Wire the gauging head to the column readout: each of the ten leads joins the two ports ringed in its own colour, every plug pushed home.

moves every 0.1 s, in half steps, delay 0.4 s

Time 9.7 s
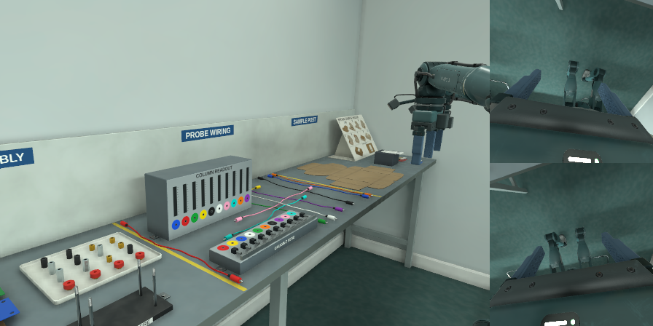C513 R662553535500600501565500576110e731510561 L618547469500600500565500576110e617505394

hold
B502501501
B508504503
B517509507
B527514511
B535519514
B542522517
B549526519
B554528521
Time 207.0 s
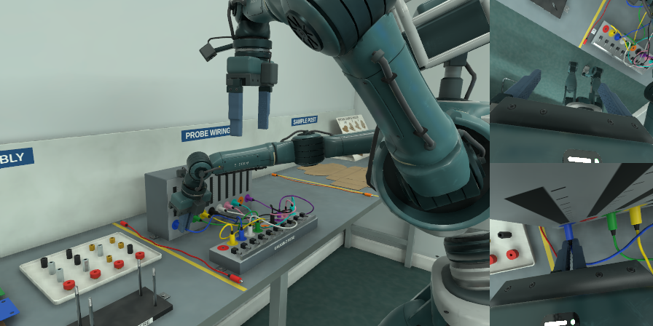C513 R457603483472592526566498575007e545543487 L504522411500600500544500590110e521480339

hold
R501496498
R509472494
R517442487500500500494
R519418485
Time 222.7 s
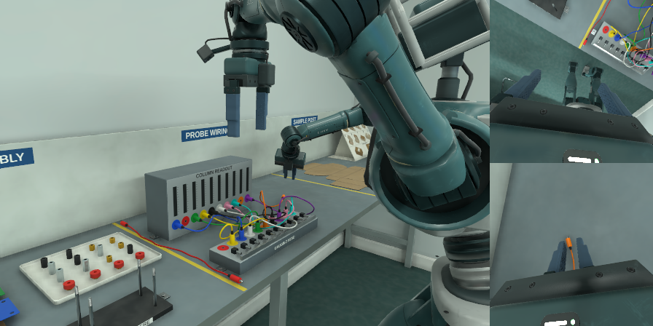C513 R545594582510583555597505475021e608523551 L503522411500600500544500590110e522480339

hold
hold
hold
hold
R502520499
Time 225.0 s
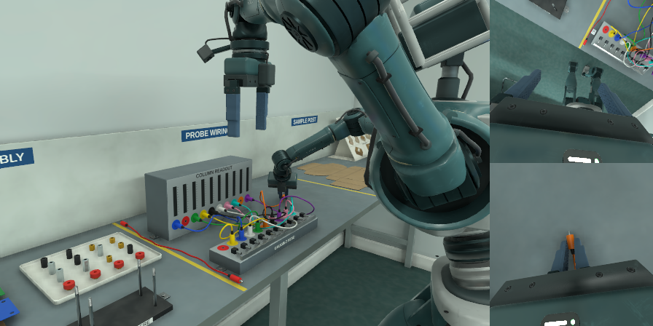C513 R542607583512582556598500479013e603527550 L503522411500600500544500590110e522480339

R458416443491458498500
R440446415491450498500
R429468399492444502500
R423474392495442504500
R426478394499444502500e461480488
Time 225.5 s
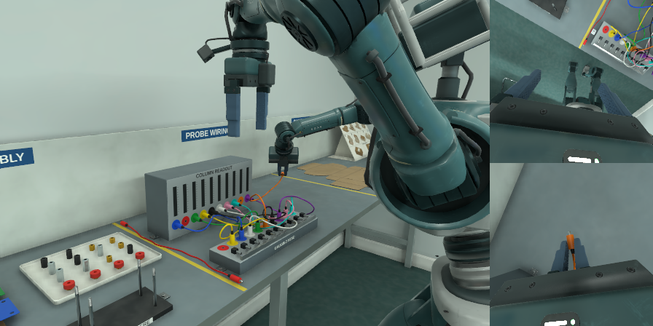C513 R538580577503585553600499497013e610517551 L503522411500600500544500590110e522480339

R426484394501444504500e457480485
R430506401504444505500
R441538414506446507500
R463576446506460507500
R483600476504474505500
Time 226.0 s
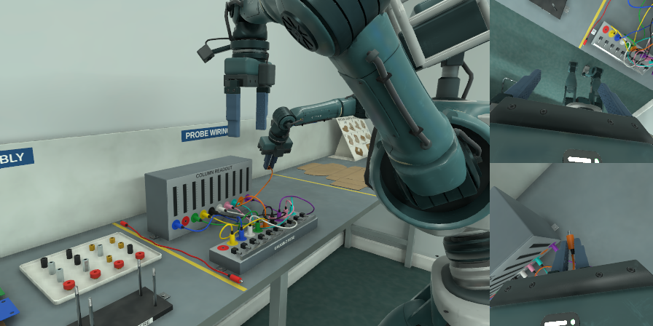C513 R519572551477586545589500546013e601512548 L503522411500600500544500590110e522480339

R495600495503484503500
R497582503502490501500
R495566505e485526498
R495552505500498500500e484518496
R497530505
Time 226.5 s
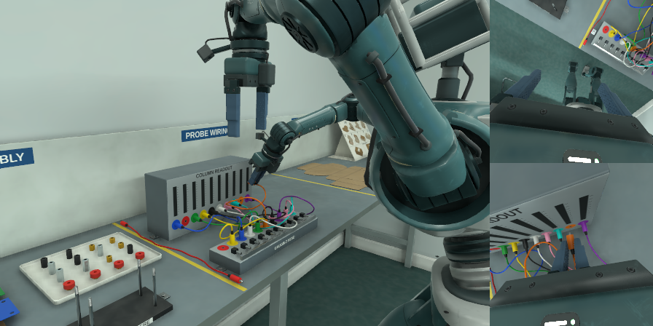C513 R508587536458583537566500575013e595520547 L503522411500600500544500590110e522480339

hold
R500500500
hold
hold
R498500501501500502500
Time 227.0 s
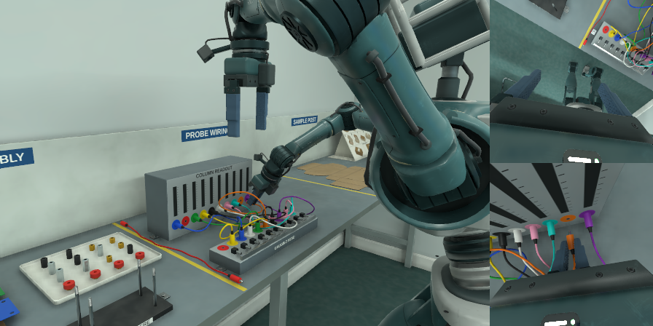C513 R507601537457583536564500577013e592525547 L503522411500600500544500590110e522480339

hold
R500500500
hold
hold
hold
R489500513
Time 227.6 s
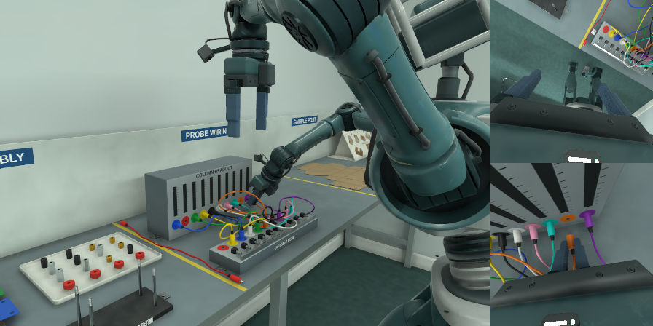C513 R507601537456582536564500577013e592525547 L503522411500600500544500590110e522480339

R478502525499502498500
R474502526
R479500520
R481500515
R481500515
R479500520
R477500521
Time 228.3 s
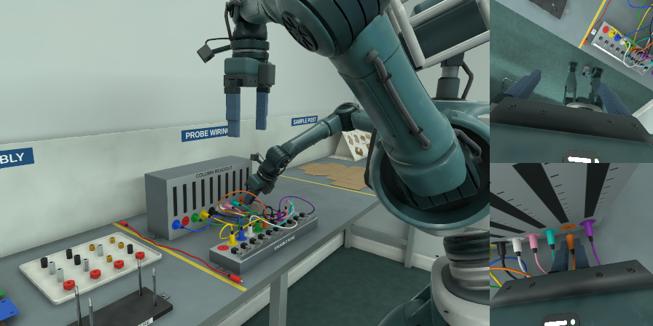C513 R503601541457583536564500576013e590525546 L503522411500600500544500590110e522480339

R480498518
hold
hold
R490498509
R499498502504500507514
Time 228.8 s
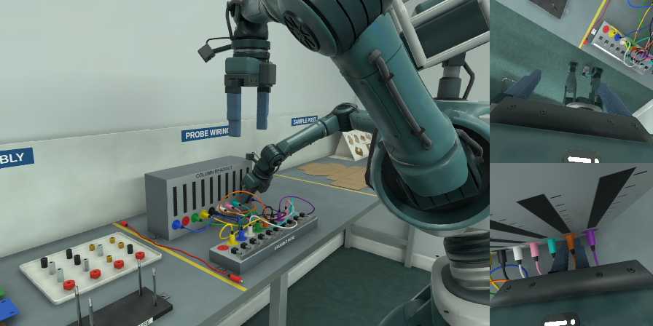C513 R501601543459585535564500577013e588525545 L504522410499600500544500590110e522480339

R501498502
hold
R502500499
R503496497
R512476491
